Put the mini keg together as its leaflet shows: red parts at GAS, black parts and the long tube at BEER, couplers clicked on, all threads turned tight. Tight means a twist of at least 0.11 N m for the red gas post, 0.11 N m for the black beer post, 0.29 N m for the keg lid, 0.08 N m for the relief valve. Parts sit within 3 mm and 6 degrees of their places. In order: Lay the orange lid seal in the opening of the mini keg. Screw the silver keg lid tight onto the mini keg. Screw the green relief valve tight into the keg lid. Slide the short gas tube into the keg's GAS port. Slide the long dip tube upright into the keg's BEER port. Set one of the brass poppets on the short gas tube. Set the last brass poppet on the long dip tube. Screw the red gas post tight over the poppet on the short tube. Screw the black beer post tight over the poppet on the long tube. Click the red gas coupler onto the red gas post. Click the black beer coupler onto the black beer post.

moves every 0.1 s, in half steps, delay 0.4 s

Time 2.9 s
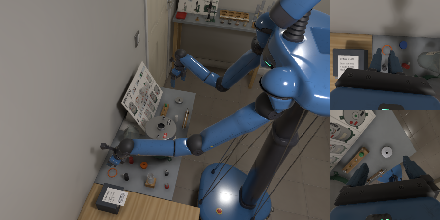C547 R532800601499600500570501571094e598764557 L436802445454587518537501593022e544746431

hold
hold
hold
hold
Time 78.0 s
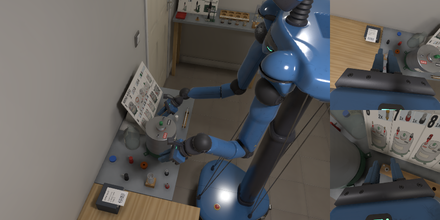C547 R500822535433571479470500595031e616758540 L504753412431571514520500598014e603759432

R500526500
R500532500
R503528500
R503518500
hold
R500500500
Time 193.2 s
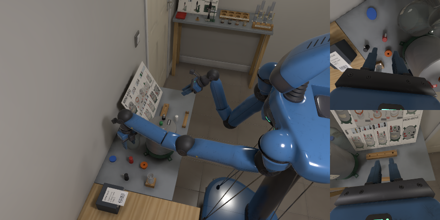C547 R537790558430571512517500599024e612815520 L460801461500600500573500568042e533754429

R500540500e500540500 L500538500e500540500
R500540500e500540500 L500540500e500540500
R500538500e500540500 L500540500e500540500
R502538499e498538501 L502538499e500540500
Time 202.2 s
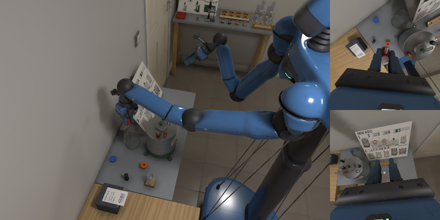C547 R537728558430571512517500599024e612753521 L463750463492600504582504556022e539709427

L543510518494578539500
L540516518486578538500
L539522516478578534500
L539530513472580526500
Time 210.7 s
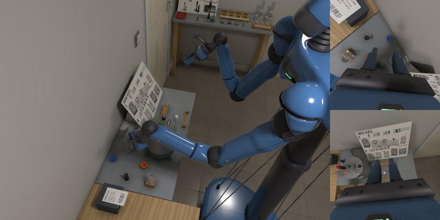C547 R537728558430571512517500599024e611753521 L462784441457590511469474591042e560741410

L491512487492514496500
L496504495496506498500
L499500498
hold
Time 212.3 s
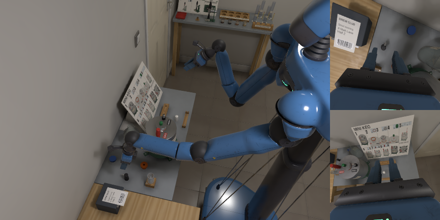C547 R537741558430571512517500599024e613764520 L456805433473596501505500600042e548740411

R500538500e498540501 L500538500e500540500
R500538500e498540501 L500538500e500540500
R500540500e500540500 L502540499e500540500
R500534500e497538502 L500534500e500540500
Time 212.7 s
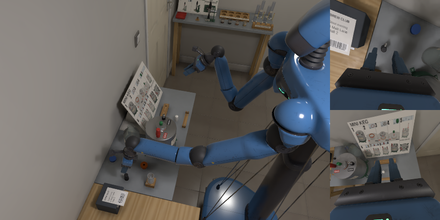C547 R537750558430571512517500599024e613773520 L456814433473596501505500600042e548749411

R502522499e492532509 L500522500e500536500
hold
hold
hold
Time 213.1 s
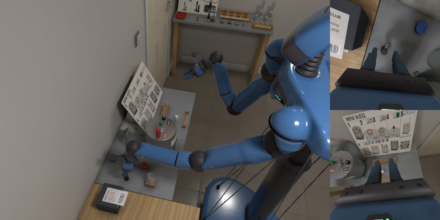C547 R537758558430571512517500599024e612782520 L456823433473596501505500600042e548758411

hold
hold
L500530500
L499558498500498497500
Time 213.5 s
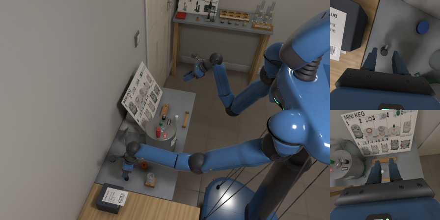C547 R537759558430571512517500599024e611784521 L456824433473596501505500600042e548761411

L500558497
L500538500
L502520499
L500504500
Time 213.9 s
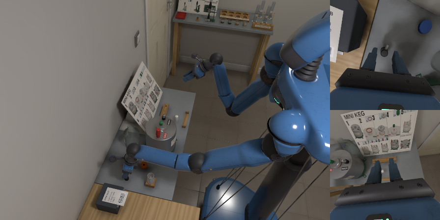C547 R537759558430571512517500599024e612784521 L456830433474597501504500600042e546759411

hold
hold
L502500499500500500460
L500500500500500500460
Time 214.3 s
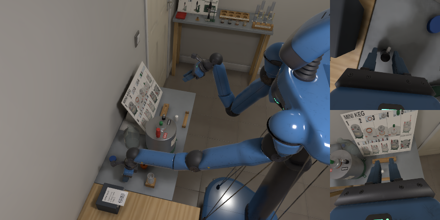C547 R537759558430571512517500599024e611784521 L455836433474597501504500600042e545757412

L500500500500500500460
hold
L503500500500500500469
hold
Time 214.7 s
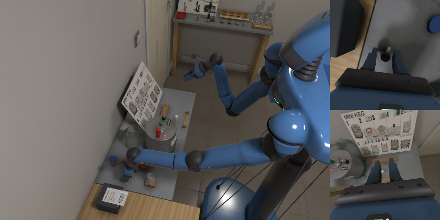C547 R537759558430571512517500599024e612784521 L456836433474597501504500600042e545757412

L500500500
hold
hold
hold
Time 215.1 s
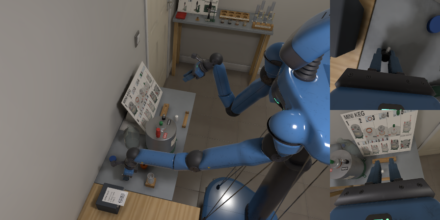C547 R537759558430571512517500599024e612784521 L456836433474597501504500600022e545757412

hold
R500494500 L500494500
R500482500e498482501 L500482500e503484500
R500466500e502466499 L500466500e500466500
R503456500e498458501 L500454500e502460499
R504452499e496458505 L502450499e504466499
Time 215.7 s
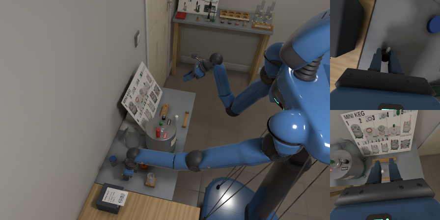C547 R537759558430571512517500599024e611784521 L456835433474597501504500600022e545757412

R502454499e495458504 L502454499e503464500
R500466500e505462496 L500466500e498458501
R498484501e508474491 L500482500e497464502
R500496500
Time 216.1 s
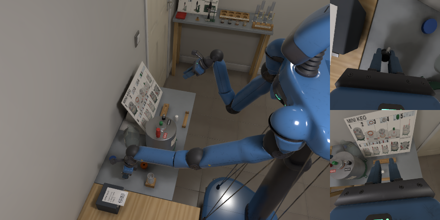C547 R537751558430571512517500599024e610775522 L455827433474597501504500600022e545749412

hold
R500498500
hold
hold
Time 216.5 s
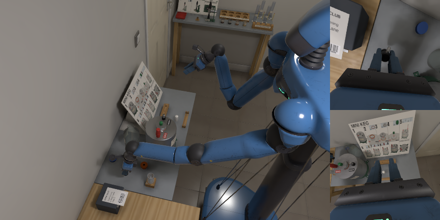C547 R537745558430571512517500599024e612769520 L456821433474597501504500600021e545742412

L505486511505490504500
L513468525512480509500
L524450539524466512500
L528434549536450516500
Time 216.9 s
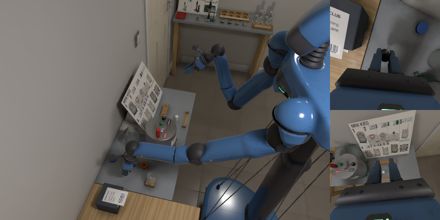C547 R537745558430571512517500599024e611770521 L456821433474597501504500600021e545743412

L530428555543440515500
L530428557552434514500
L529430556556430509500
L529432556558432502500
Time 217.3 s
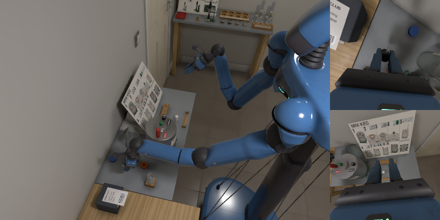C547 R537745558430571512517500599024e611770521 L459813440466594508484486598022e557755411

L529436553561432495500
L531440552559432486500
L533444552555432477500
L536448553551432468500
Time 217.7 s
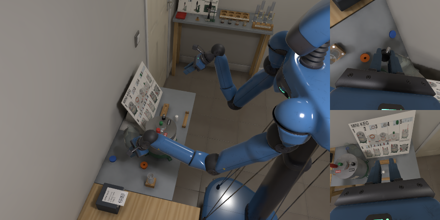C547 R537745558430571512517500599024e611770521 L466797452450584522443449564022e569763411

L539452553546432461500
L542460554538432454500
L543468555529432449500
L546472556521432445500
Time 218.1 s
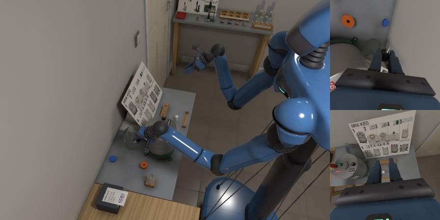C547 R537745558430571512517500599024e611770521 L473784464446579530418443501021e572764414

L549478556513432441500
L553484558505430439500
L557490560496432441500
L559496563489432444500
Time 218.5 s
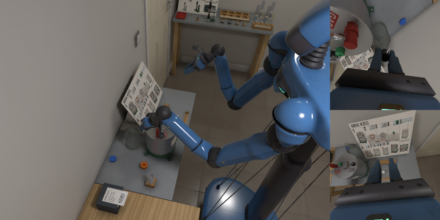C547 R537745558430571512517500599024e611770521 L482775476461588527419481445021e566757423

L559498563484436447500
L555498561481444454500
L547500554481456464500
L540502545485466473500
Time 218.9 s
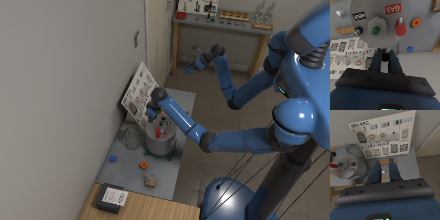C547 R537745558430571512517500599024e611770521 L494773490492599515458511410021e557742437

L527506530490478483500
L513512511495490494500
L504510502
L502506499500500500500
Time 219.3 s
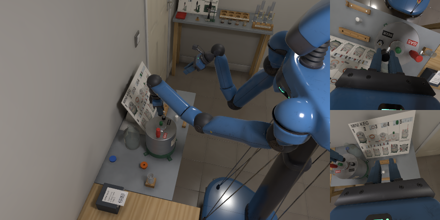C547 R537745558430571512517500599024e611770521 L506773503521598503498504400021e552724449

L499500498
hold
hold
L500502500
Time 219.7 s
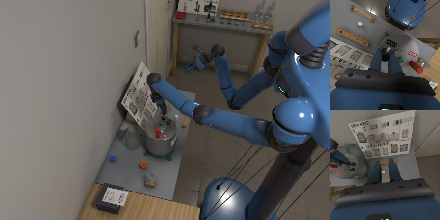C547 R537745558430571512517500599024e611770521 L508775506525597502506500400021e552721450

L500506500
L499508498
L499510498
L502510499
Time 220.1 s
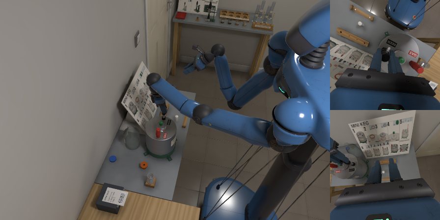C547 R537745558430571512517500599024e611770521 L508775506526597501506500400021e552721450

L502510499
L500510500
L500510500
L500508500
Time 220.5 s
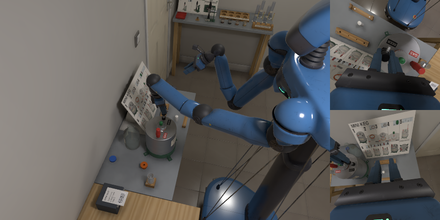C547 R537745558430571512517500599024e611770521 L508777505526597501506500400021e552721450

L500508500
L500510500
L502510499
L502510499
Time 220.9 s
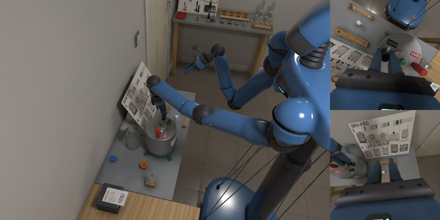C547 R537745558430571512517500599024e611770521 L508780505526597501506500400021e551721450

L500510500
L500510500
L502512499
L502516499
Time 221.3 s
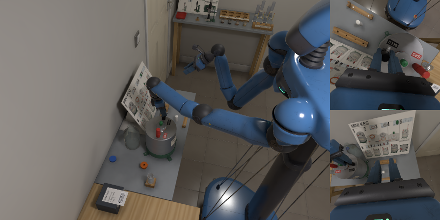C547 R537745558430571512517500599024e611770521 L508782505526597501506500400021e552721450

L502520499
L502522499
hold
L497502502
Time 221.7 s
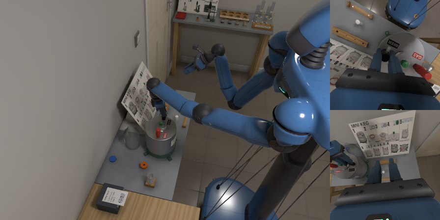C547 R538745558430571512517500599024e611770521 L508783506525597502506500400021e551720450

L498502501
hold
hold
hold
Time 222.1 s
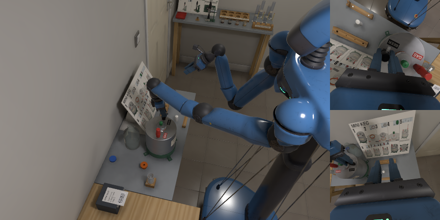C547 R538745558430571512517500599024e612770521 L508783506525597502506500400021e551719451

hold
L502500499
L502498499500502500500
hold
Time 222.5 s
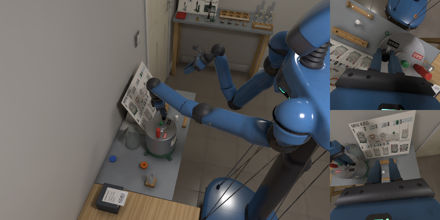C547 R538745558430571512517500599024e611770521 L508783506526597501506500400021e551719451

L502498499
hold
hold
L502498499500500500510
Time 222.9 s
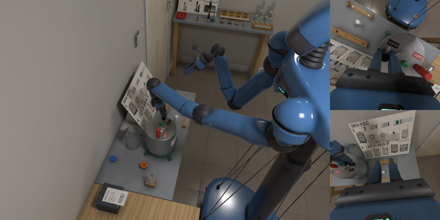C547 R537745558430571512517500599024e611770521 L508783506526597501505500400021e551721450

hold
hold
hold
hold
hold
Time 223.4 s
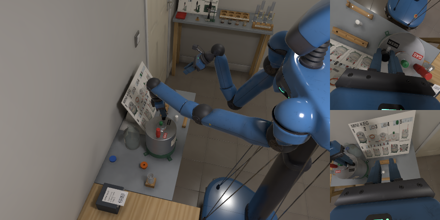C547 R537745558430571512517500599024e611770521 L508783506525597502506500400021e552721450

L500494500
L496464501502500503500
L492436503504500509500
L498444501507500517500
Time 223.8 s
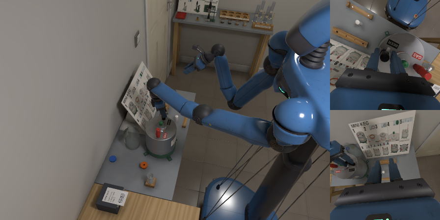C547 R537745558430571512517500599024e611770521 L508783505525597501505500400031e552721450

L503466498512500523500
L505476494513498528500
L506474495513498528500
L506474495513498528500
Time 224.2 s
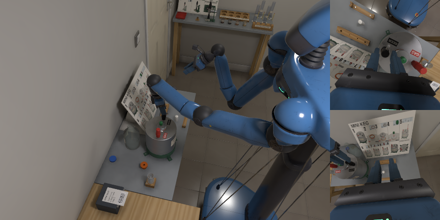C547 R537745558430571512517500599024e611770521 L507774506520598504505503400031e554727449

L510476493514498529500
L524486482513500538500
L537492470513498548500
L546492464514498549500
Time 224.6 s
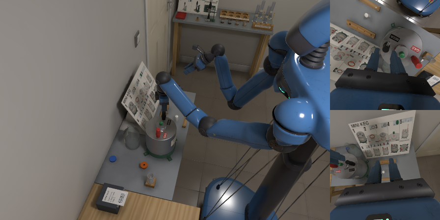C547 R537745558430571512517500599024e611770521 L508767505499599514504514401031e562741444

L555492457507498547500
L563496451498496544500
L558498455493494535500
L546500461494496522500
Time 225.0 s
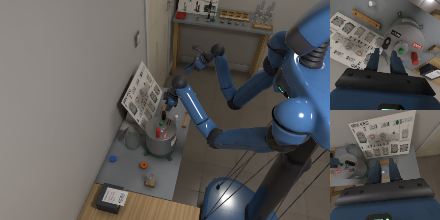C547 R537745558430571512517501599024e611770521 L514764500469592525499526403031e578758435

L531504475495498514500
L518508487496498508500
L508508494
hold
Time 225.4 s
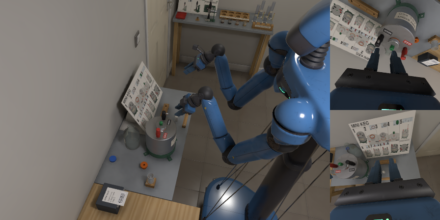C547 R538745558430571512517500599024e611770521 L527763490443579523494524403031e594768424

hold
hold
hold
hold
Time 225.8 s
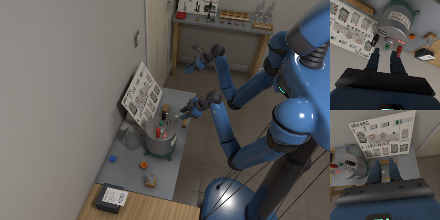C547 R537745558430571512517500599024e611770521 L531764487439576521494522403031e597770421

hold
hold
hold
hold
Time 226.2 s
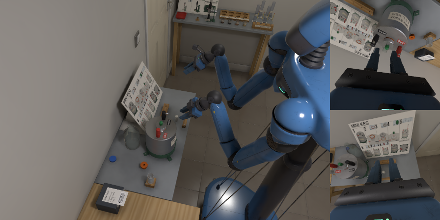C547 R537745558430571512517500599024e611770521 L531764488439576521494522403031e597770421

hold
hold
hold
hold
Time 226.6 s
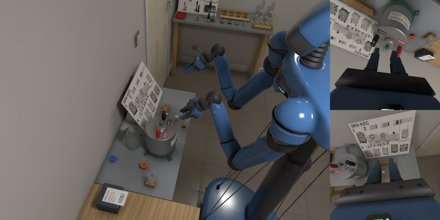C547 R537745558430571512517500599024e611770521 L531764488439576521494522403031e597770421

done
